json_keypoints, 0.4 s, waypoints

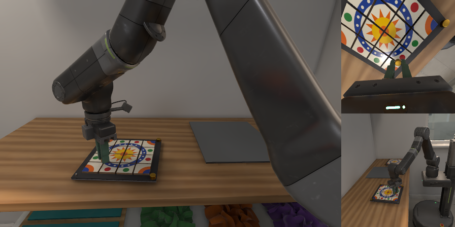R 433 441 61, 0 -1 -100, -78 -63 1, 17. Base. Camera -71 276 387, 94 -7 -34, -6 -100 3
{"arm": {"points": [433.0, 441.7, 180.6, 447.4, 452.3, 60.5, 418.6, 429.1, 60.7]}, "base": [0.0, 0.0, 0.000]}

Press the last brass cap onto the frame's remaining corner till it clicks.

{"arm": {"points": [406.1, 514.5, 168.3, 417.4, 522.6, 48.2, 394.9, 504.2, 48.4]}}
